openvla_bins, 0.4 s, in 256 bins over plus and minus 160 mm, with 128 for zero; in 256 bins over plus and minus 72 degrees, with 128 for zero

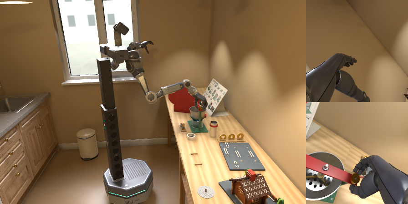R 389 44 1800, 4 93 36, 99 1 -13, 35, tips 15 22 124, 24 72 125, 6 71 125, -10 40 64, -22 40 57. L -29 -603 2464, 59 39 71, -45 89 -11, 96, tips 15 12 123, 21 -106 124, 4 -106 125, -13 -107 122, -28 -104 102. Base. Camera 942, -4 -93 -37

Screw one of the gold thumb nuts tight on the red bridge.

128 129 127 126 60 101 93 128 128 128 128 128 128 128 128 128 128 128 129 129 128 130 128 128 128 128 128 128 255 128 128 128 128 128 128 128 128 128 128 128 128 128 128 128 128 128 128
